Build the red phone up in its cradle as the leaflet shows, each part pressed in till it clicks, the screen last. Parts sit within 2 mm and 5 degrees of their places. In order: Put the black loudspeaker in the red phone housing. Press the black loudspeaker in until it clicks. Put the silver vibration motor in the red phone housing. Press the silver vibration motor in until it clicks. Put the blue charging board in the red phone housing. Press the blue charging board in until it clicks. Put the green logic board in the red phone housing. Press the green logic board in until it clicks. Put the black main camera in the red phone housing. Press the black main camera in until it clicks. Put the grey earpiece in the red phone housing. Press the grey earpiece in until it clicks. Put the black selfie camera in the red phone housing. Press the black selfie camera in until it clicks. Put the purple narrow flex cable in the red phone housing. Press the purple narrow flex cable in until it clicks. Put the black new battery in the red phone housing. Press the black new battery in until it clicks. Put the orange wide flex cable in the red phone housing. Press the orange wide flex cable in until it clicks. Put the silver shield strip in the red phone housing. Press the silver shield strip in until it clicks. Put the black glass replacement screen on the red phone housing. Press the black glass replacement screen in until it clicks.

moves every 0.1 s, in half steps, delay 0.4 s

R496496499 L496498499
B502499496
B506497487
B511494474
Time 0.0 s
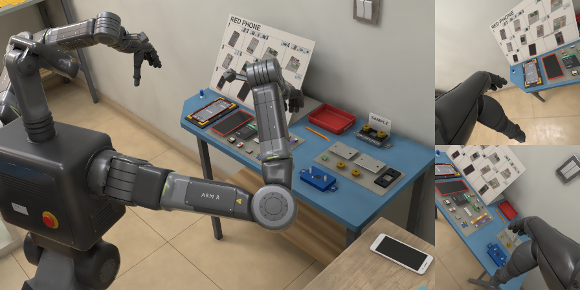C537 R518686518500600500546500589096t515488623i521606624m504606625r487607622l472604602e507683434 L423677585500600500454500411096t515512623i521394624m504394625r487393622l472396602e336648584

B517491460
B522488449
B526485440
R501500503 B528483434
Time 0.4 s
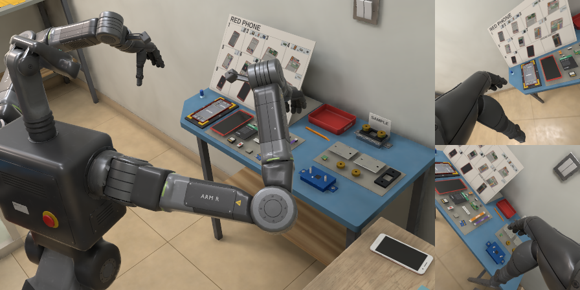C537 R522686514500600500549500587096t515488623i521606624m504606625r487607622l472604602e508683430 L429677585500600500451500413096t515512623i521394624m504394625r487393622l472396602e343648587

B531482427
B532482425
B531482426
B530482429
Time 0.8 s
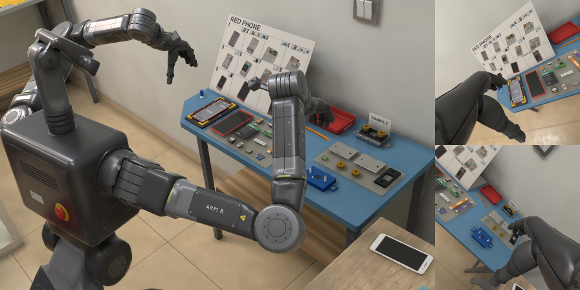C537 R538686494500600500564500577096t515488623i521606624m504606625r487607622l472604602e509683413 L459677580500600500436500423096t515512623i521394624m504394625r487393622l472396602e375648597

R494496498 B528484435
B524486442
B520488452
B516491463
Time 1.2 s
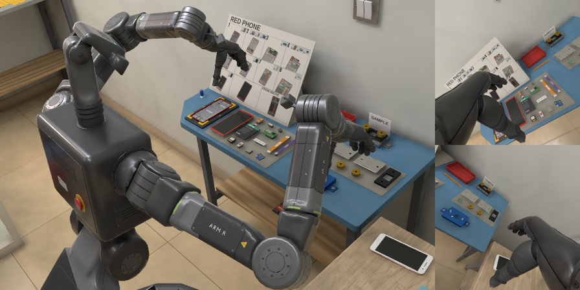C537 R553686465500600500580500561096t515488623i521606624m504606625r487607622l472604602e507683393 L496678566499600500420499440096t515512623i521394624m504394625r487393622l472396602e417648602

B511494475
L497498503 B505498489
hold
hold
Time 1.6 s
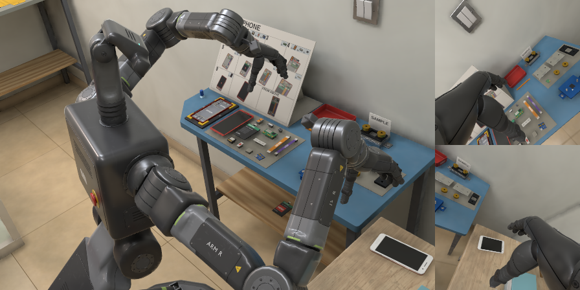C537 R559686443500600500588500548096t515488623i521606624m504606625r487607622l472604602e502683379 L517677552500600500412500452096t515512623i521394624m504394625r487393622l472396602e445648599

hold
hold
hold
hold
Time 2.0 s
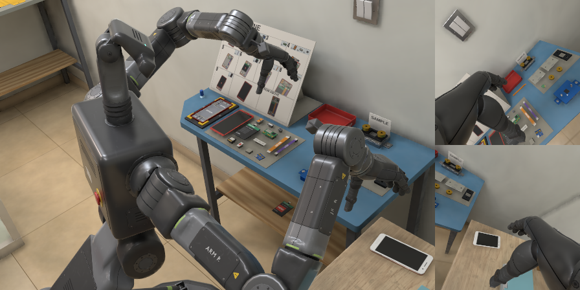C537 R559686440500600500589500546096t515488623i521606624m504606625r487607622l472604602e501683377 L520677550500600500411500454096t515512623i521394624m504394625r487393622l472396602e449648599

hold
hold
hold
Li499500500m500513500r500505501
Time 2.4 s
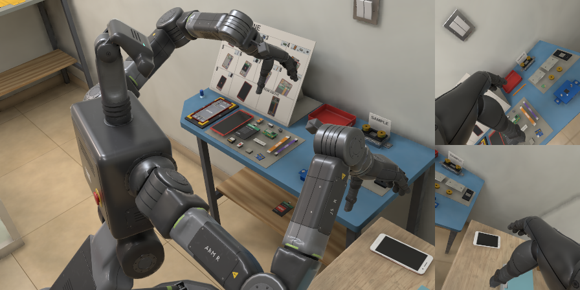C537 R560686440500600500589500546096t515488623i521606624m504606625r487607622l472604602e501683377 L520677550500600500411500454096t515512623i521394624m504394625r487393622l472396602e449648599

Li497500500m500539491r500528499l501515506
Li495500500m501557468r501560477l505546502
Li495500500m502547454r502559452l507563478
Lm502523460r504535447l506548454
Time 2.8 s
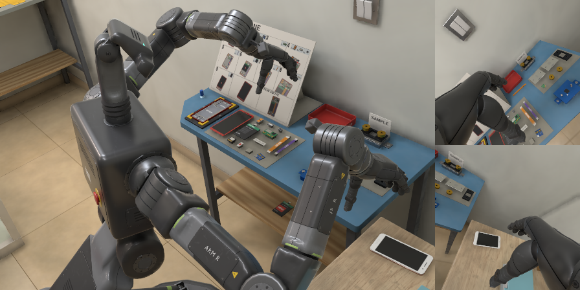C537 R559686440500600500589500546096t515488623i521606624m504606625r487607622l472604602e501683377 L520677550500600500411500454096t515512623i521394624m504396625r488394622l472396602e449648599

Lr503508467l504520458
Lm500501492r500500488l501501479
Ll500499493
Lm500500499l500499497
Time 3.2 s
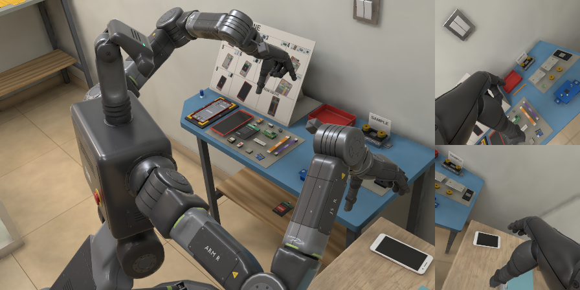C537 R559686440500600500589500546096t515488623i521606624m504606625r487607622l472604602e502683377 L520677550500600500411500454072t515512623i515395624m506456582r490460579l478460584e449648599

Lr500500499
hold
L495504502500506500500t500496501i500510502
L492520506500518500500t500490501i500516501
L488538510500528500500t500489501i500516497
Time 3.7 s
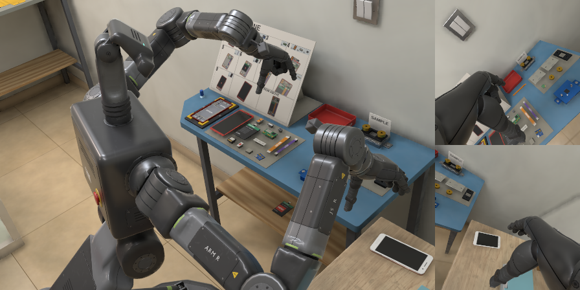C537 R559686440500600500589500546096t515488623i521606624m504606625r487607622l472604602e502683377 L520677550500600500411500454072t515512623i515395624m506456574r490460567l478461560e449648599

L483558513498534499500t500488500i500512491
L479570516498536499500t500490495i501511483
L477578517500536500500t500488488i501510486
L476578519500534500500t500488484i501510492
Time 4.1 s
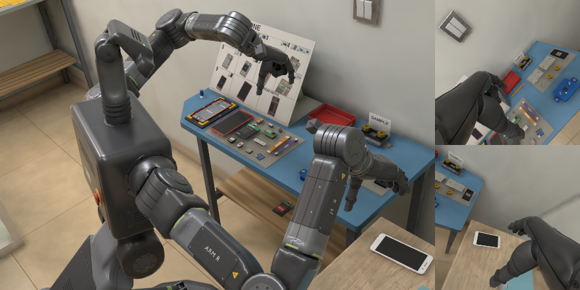C537 R559686440500600500589500546096t515488623i521606624m504606625r487607622l472604602e501683377 L519681551499600500407500463055t515503624i515410624m506456574r490460566l478461560e447652602

R498498499 L476578519500534500500t501490487i501509498e454548534
L475578521500536500500t501489493i501505500
L471574521498536499500t500495498i500501499
L467574526498534499500t500490497i501510496m500500498r500500498l501500498
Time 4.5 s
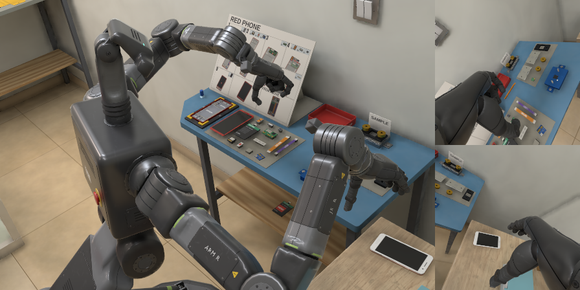C537 R559686441500600500589500546096t515488623i521606624m504606625r487607622l472604602e501683377 L515696554499600500401499487033t516488614i516424608m506456574r490460566l478461560e439663610

L464570530501534498500t500499499i500502500m500501500r499500500l501500500
L460568535500534500500t501499499m500500501r500500501
L457562538500534500500t501501500i500498501m500500501r500500501
L450556544498534499500t501491498i502508497m500500498r500499498l500500498
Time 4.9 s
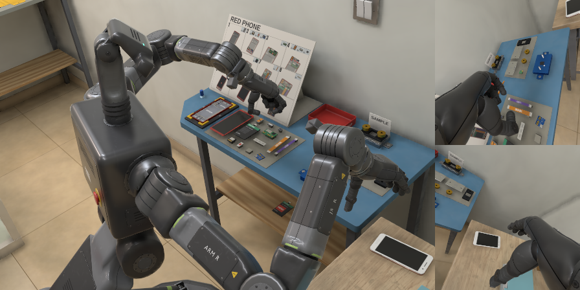C537 R559686440500600500589500546096t515488623i521606624m504606625r487607622l472604602e501683377 L511710558500600500400500509022t516479607i517429607m506456574r490460566l478461560e432670614

L445546546498536499500t500498500i500499500m500500499r500499500l500500499
L442540549500536500500t500500501m500500501r500500501
L442538549500536500500r500500501l500500501
L442538549500536500500m500500501
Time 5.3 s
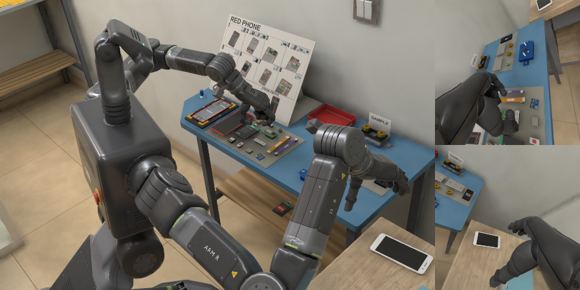C537 R560686440500600500589500546096t515488623i521606624m504606625r487607622l472604602e501683377 L502725565500600500406500535015t517475606i518434606m506457574r490460566l479461560e415680619

L445540546500536500500
L452540540500536500500
L463536531500534500500e477502500
L475528521500530500500
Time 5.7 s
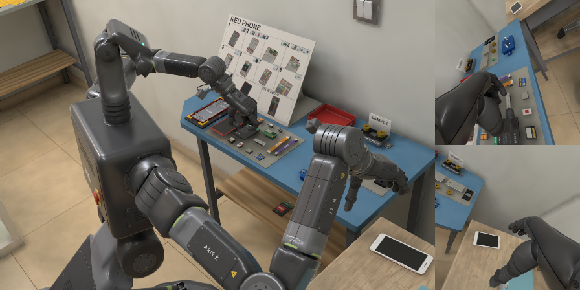C537 R559686440500600500589500546096t515488623i521606624m504606625r487607622l472604602e501683377 L492732574500600500416500554016t517475606i517431607m506457575r490460566l479461559e404682621

L490514511500518500500
hold
L498498499
hold
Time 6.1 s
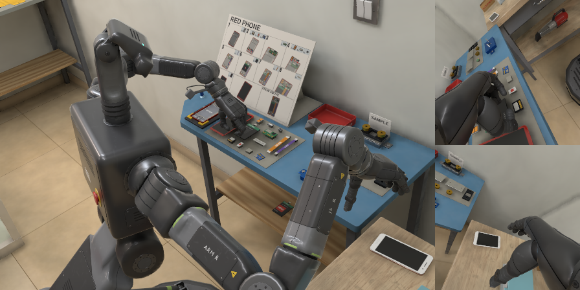C537 R559686440500600500589500546096t515488623i521606624m504606625r487607622l472604602e501684377 L483740581500600500433500574016t517475607i517431607m506457575r490459566l478461559e394683621

hold
hold
hold
L497498501
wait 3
L498510495500498500500
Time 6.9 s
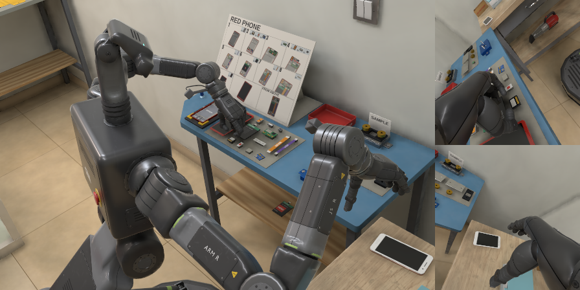C537 R559686440500600500589500546096t515488623i521606624m504606625r487607622l472604602e501684377 L482741582500600500435500576016t517475607i517431607m506457575r490459566l478461559e394683621

L497522490500496500500
L497526490
L498520495
L498512499
L499506502
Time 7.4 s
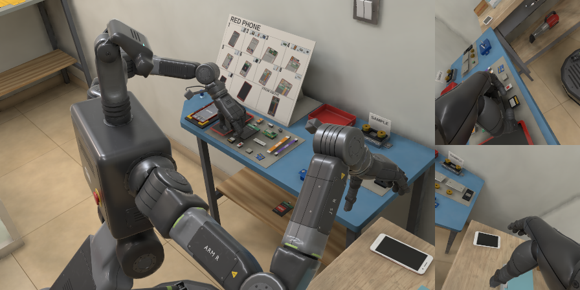C537 R559686440500600500589500546096t515488623i521606624m504606625r487607622l472604602e501684377 L482743581500600500434500575016t517475607i517431607m506457575r490459566l478461559e394684621

L499502502
hold
hold
Lt500495500i500504501
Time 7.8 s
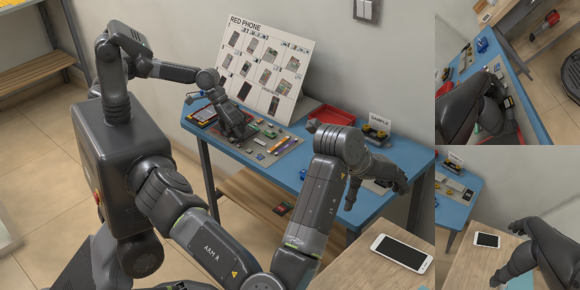C537 R559686440500600500589500546096t515488623i521606624m504606625r487607622l472604602e501684377 L482746580500600500433500575016t517475607i517431607m506457575r490459566l478461559e395685621

hold
Li500505500
Li501506500
hold
Lt500502499i500501499
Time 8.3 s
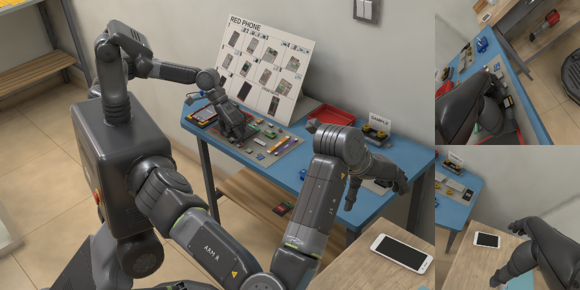C537 R559686440500600500589500546096t515488623i521606624m504606625r487607622l472604602e501684377 L482746580500600500433500575012t517472607i517434608m506457574r490459566l478461559e395685621

Lt500499498i500502498m500500498r500500498l500500499
Lt500497498i500502498m500500497r500500497l501500497
L498496499i501504499m500500497
L498488499i501505498m500500497r500500497l501499497
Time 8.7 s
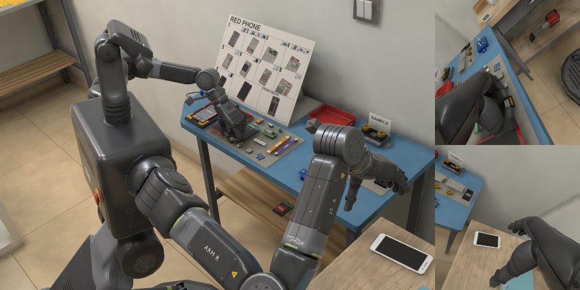C537 R559686440500600500589500546096t515488623i521606624m504606625r487607622l472604602e501684377 L482746580500600500433500575010t517472607i518437609m506457574r490459566l478461559e395685621

L500480500m500500497r500500497l501500498
L500472500m500500497l500500498
L499474502m500500497r500500497l500500498
L497484501
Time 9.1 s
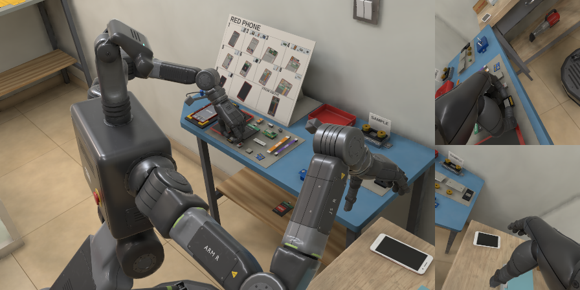C537 R559686440500600500589500546096t515488623i521606624m504606625r487607622l472604602e501684377 L482746580500600500434500575009t517471606i518436608m506457571r490460563l479461556e394685621

Lm500500497r500499498l500499498
hold
hold
L489494513502500501500m500499499r499499499l500499499
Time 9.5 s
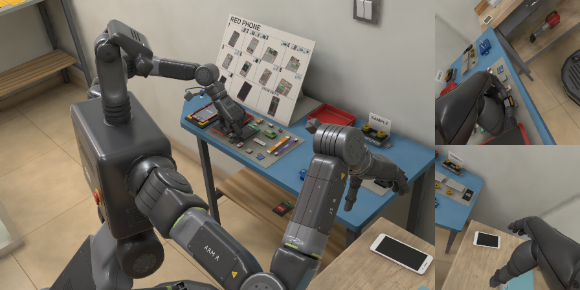C537 R559686440500600500589500546096t515488623i521606624m504606625r487607622l472604602e501684377 L482741580500600500433500575009t517471607i518436608m506457567r490460559l479460554e394683621

L477490530
L461488550
L449490565
L440494578
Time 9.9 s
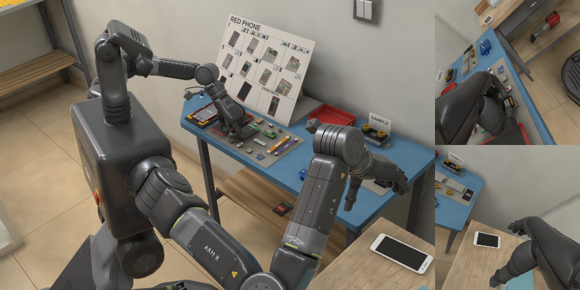C537 R559686440500600500589500546096t515488623i521606624m504606625r487607622l472604602e501684377 L482741581500600500433500575009t517471607i518436608m506457565r490459558l479459553e394683621

L438496584502500501500
L436500583
L435500585
L436500583
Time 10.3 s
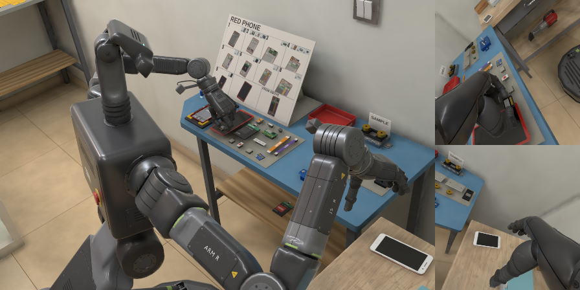C537 R559686440500600500589500546096t515488623i521606624m504606625r487607622l472604602e501684377 L472739593500600501433500575010t517471607i518436608m506456565r490458558l478459552e382681620

L436500583501500503500
L446510572
L458520557
L473528535
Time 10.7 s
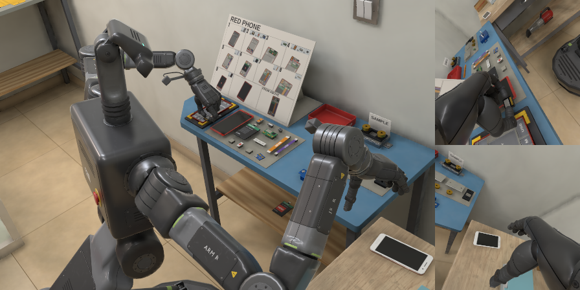C537 R559686441500600500589500546096t515488623i521606624m504606625r487607622l472604602e501684377 L459739610500600501433499575010t517471607i518436608m506456565r489458558l478459552e371677617

L486526516
L496518505
L499506502502500501500
hold
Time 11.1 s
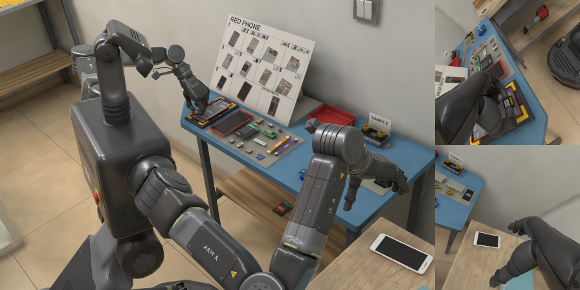C537 R559686441500600500589500546096t515488623i521606624m504606625r487607622l472604602e501684377 L450743621499600502433498575010t517471607i518436608m506456565r489458558l478459552e367676615

hold
hold
hold
L501498498
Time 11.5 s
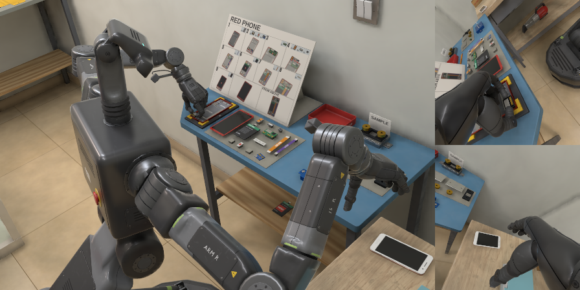C537 R559686441500600500589500546096t515488623i521606624m504606625r487607622l472604602e501684377 L449745622499600502433497575010t517471607i518436608m506456565r490458558l478459552e367676615

L503498499
hold
hold
hold
L502502501506500506500
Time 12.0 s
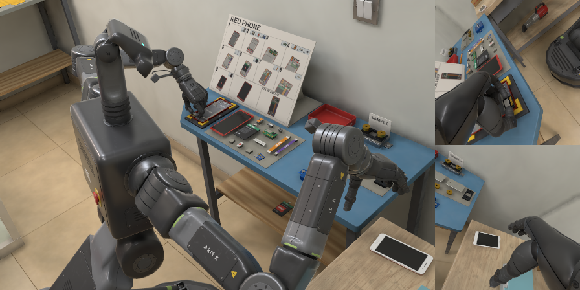C537 R559686441500600500589500546096t515488623i521606624m504606625r487607622l472604602e501684377 L449745622499600502433497574010t517471607i518436608m506456565r489458558l478459552e367676615

L501504503511500510500t500498499i501504499
Lt500499500i500501500
L501500503503500503500t500501500i500499500
Lt500502500i500498500
Lt500503500i500497500
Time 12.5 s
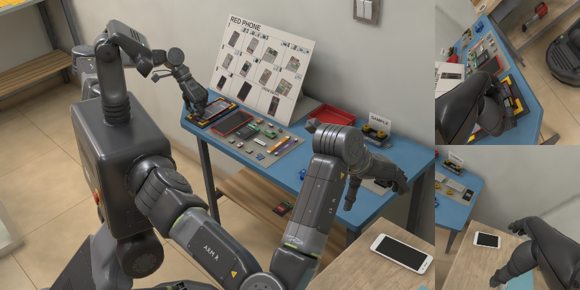C537 R559686441500600500589500546096t515488623i521606624m504606625r487607622l472604602e501684377 L449745622497600504433496574010t517471607i518436608m506456565r489458558l478459552e368677615

Li500496500m500501503r500500502l500501502
Li499497500m500500506r500501504l500501504
Lm500500506
L501498498t499502500i499498500m500500506l500500503
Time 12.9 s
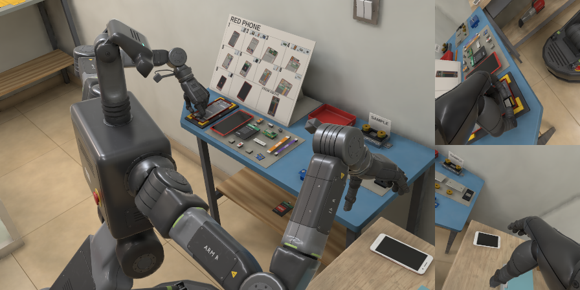C537 R559686441500600500589500546096t515488623i521606624m504606625r487607622l472604602e501684377 L449746623494600507434490574011t517472607i518436608m506456565r489458558l478459552e369677616

L501488496497500497500t499507500i499493500r500500502
L505476491493500495500t498513503i498488503m500500503l501500502
L514474479492500493500t497514508i498486508r500500502
L522480468492500493500t498509507m500500501r500500502
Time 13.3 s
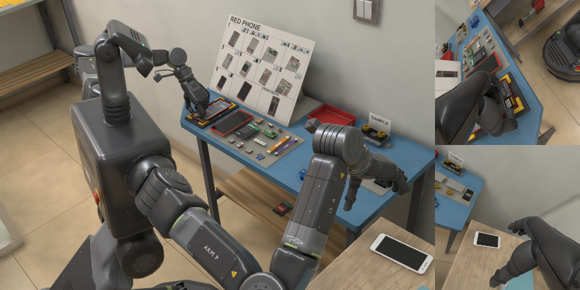C537 R559686441500600500589500546096t515488623i521606624m504606625r487607622l472604602e501684377 L450746623494600507434490574015t517474607i517432608m506456570r490459561l478460555e369677616

L522490468492500493500r500500502l500501501
L518498474492498493500t499502502
L509508486t500501501
L501514496497500497500t501501501r500501501l501500501
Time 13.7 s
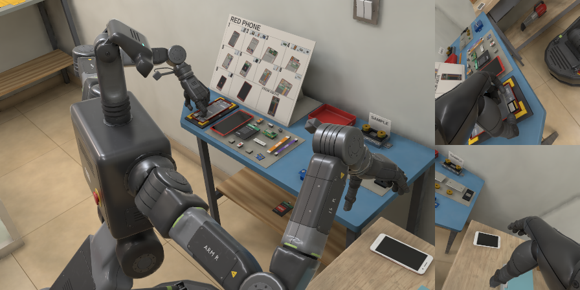C537 R559686441500600500589500546096t515488623i521606624m504606625r487607622l472604602e501684377 L452742620497600503434496575036t515488612i515418614m506456574r490459564l478460558e368677616

L497524501t501500500l501500501
L495528502
L494526500
L496522499
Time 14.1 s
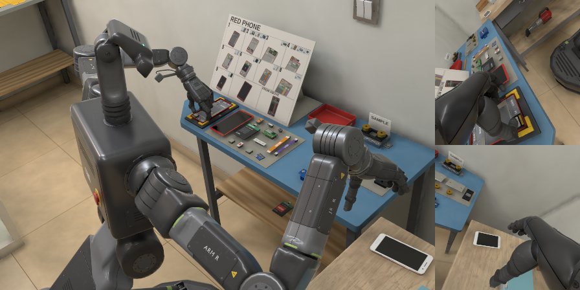C537 R559686441500600500589500546096t515488623i521606624m504606625r487607622l472604602e501684377 L455742615501600499433501574040t514491615i515416616m506456574r490459565l478461559e369677616

Lt502502502
hold
Lt503503503
L499508497t503495494i501506492
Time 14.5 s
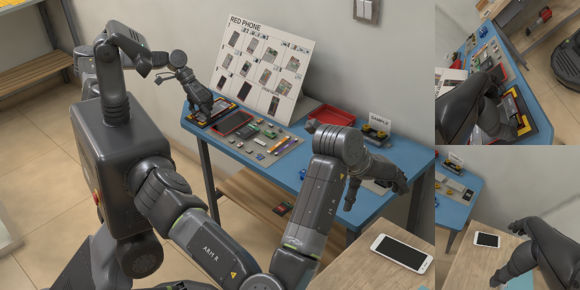C537 R559686440500600500589500546096t515488623i521606624m504606625r487607622l472604602e501683377 L454744616502600500433501574038t513489614i515416616m506456574r490460566l479461560e369677616

L501490496t503489493i502511492
L515474482496500501500t504488493i502511493
L536464460t501491497i501510498
L551474435t501490499i501510499e532502511
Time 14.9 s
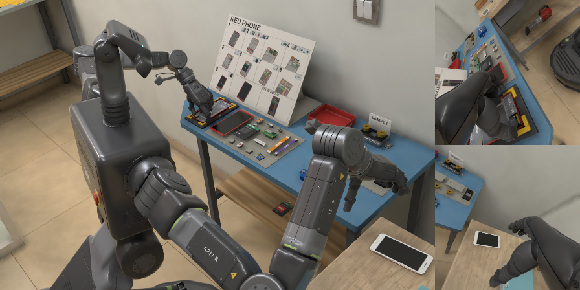C537 R559686440500600500589500546096t515488623i521606624m504606625r487607622l472604602e501684377 L454744616501600501433500574039t513490614i515416616m506456574r490460566l479461560e369677616

L561486424i501505500
L566494422i501505500
L564500421t500499500i500501500
L565500419500500500500t500500498i501507497m500500499r500500499l500500499
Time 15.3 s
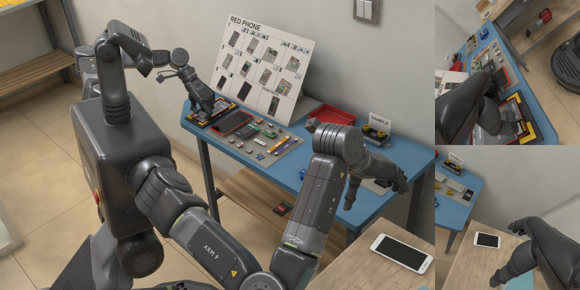C537 R559686441500600500589500546096t515488623i521606624m504606625r487607622l472604602e501683377 L459740610501600499433501574019t517477607i517430608m506456574r490460566l479461560e372678617

L565498419t500503500i500502500m499500500r501500500l500501500
L564500423t500499500m500500501e574510507
L561504426502498501500t501490497i501507497m500500499r500500499l500500499
L553506434t500499500i499499500m501500500r499500500l500499500
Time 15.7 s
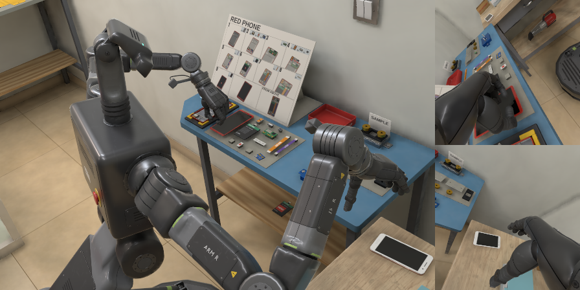C537 R559686441500600500589500546096t515488623i521606624m504606625r487607622l472604602e501683377 L472739595500600499433501574010t517471607i518435608m506456574r490460566l479461560e383681620

L543508445t500500501
L527506465i499495502m500500501r500500501
L512502485t500501501
hold
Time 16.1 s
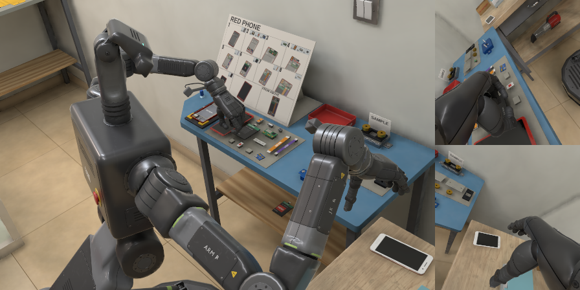C537 R559686440500600500589500546096t515488623i521606624m504606625r487607622l472604602e501683377 L485740580499600500433500574003t518466605i519441606m506457574r490460565l478461559e399683621

L498498499
hold
L498500499
L495512496501502498500
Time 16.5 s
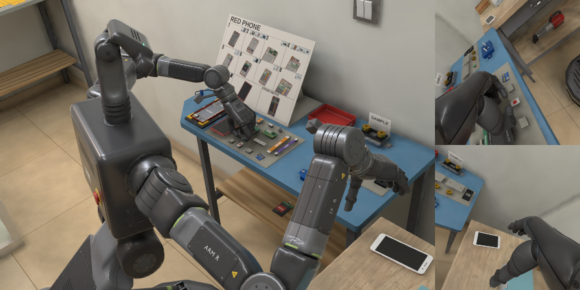C537 R559686440500600500589500546096t515488623i521606624m504606625r487607622l472604602e501683377 L490741574499600500433499574007t517469607i518437607m507457574r490460566l478461559e404684621

L490522492501504498500
L491524495
L494518498
L498512499
L498506499
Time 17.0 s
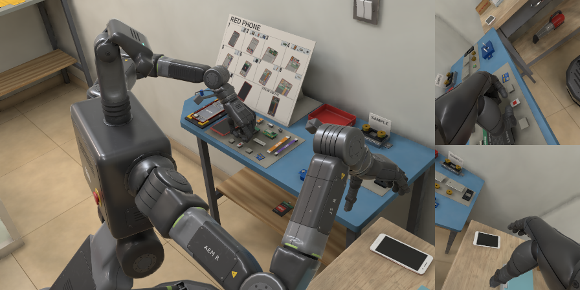C537 R559686440500600500589500546096t515488623i521606624m504606625r487607622l472604602e501683377 L489743573500600500433500574007t517469607i518437607m506457574r490460566l478461559e404685620

L500502500
hold
Lt500497500i500502501
Lt500495500i500505501
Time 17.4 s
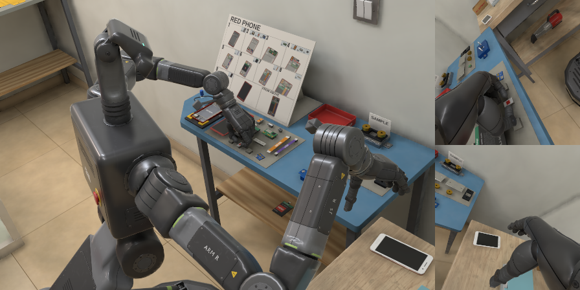C537 R559686440500600500589500546096t515488623i521606624m504606625r487607622l472604602e501683377 L489746572500600500434500575007t517469607i518437607m506457574r490460566l478461559e403687620

Li501505500
Li501506500
Li501506500
Lt500503499i500501499
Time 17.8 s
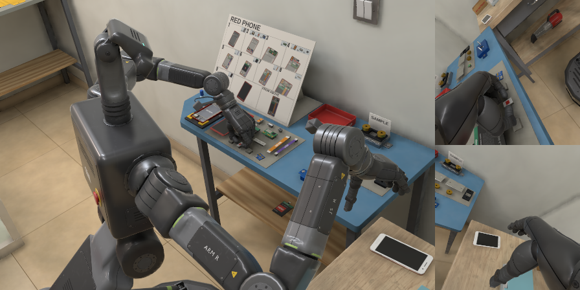C537 R559686440500600500589500546096t515488623i521606624m504606625r487607622l472604602e501683377 L489747572500600500434500575004t517467607i518438608m506457574r490460566l478461559e404687620

Lt500500498i500502498m500500499r500500499l501500499
Lt501497497i501502497m500500497r500500497l501500497
L497498501i501504498
L497492501m500500497r500500497
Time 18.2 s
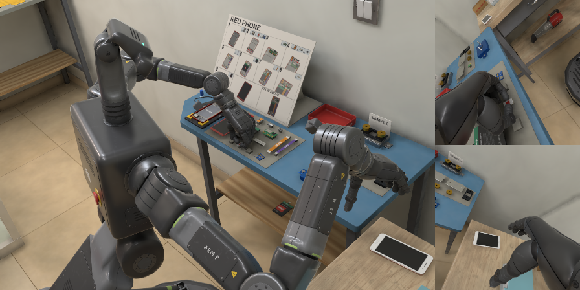C537 R559686440500600500589500546096t515488623i521606624m504606625r487607622l472604602e501683377 L489746572500600500434500575001t517466607i519443609m506457574r490460566l478461559e404687620

L498484499t500497499m500500497r500500497l500500498
L500474500m500500497l500500498
L500470500m500500497r500500497l500500498
L499478502m500500497l500499498
